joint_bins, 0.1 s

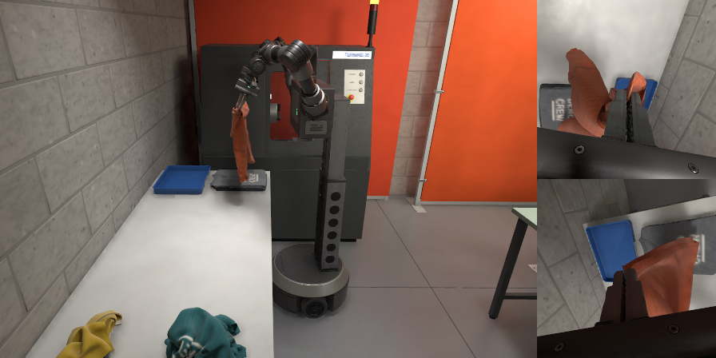R joints 161 48 -117 134 -78 26 86, 413 -324 581, 42 -4 -91, -90 8 -42, 2. L joints 152 41 -113 128 -73 24 81, 452 263 580, 42 -4 -91, 90 -8 42, 4. Torso joints 880. Base. Camera 477 2023 934, -9 -92 -39, -100 9 1

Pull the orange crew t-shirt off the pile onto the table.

128 127 128 127 128 128 128 0 128 128 128 128 128 128 128 0 135 128 128 128
